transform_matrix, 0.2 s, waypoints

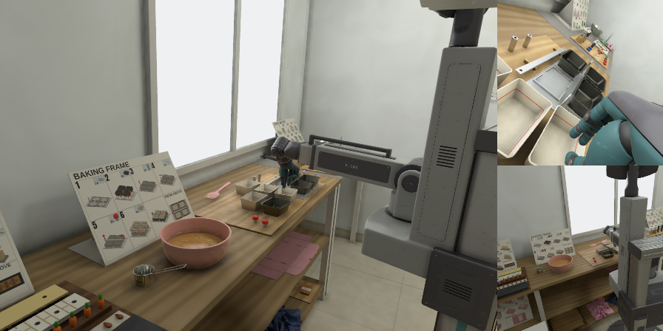R 609 -56 103, 2 -6 -100, 25 -97 7, 16, tips 15 32 122, 24 63 123, 6 63 123, -8 32 78, -18 32 70. Base. Camera -259 1168 570, 65 -72 -25, -74 -68 4
matrix: 0.967 0.253 0.020 0.609 0.254 -0.965 -0.064 -0.056 0.003 0.067 -0.998 0.103; gripper: 0.016; thumb: 0.015 0.032 0.122; index: 0.024 0.063 0.123; middle: 0.006 0.063 0.123; ring: -0.008 0.032 0.078; little: -0.018 0.032 0.070
base: 0.000 0.000 0.000

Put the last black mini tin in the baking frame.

matrix: 0.971 0.236 0.024 0.594 0.238 -0.968 -0.079 -0.004 0.004 0.083 -0.997 0.103; ring: -0.009 0.031 0.077
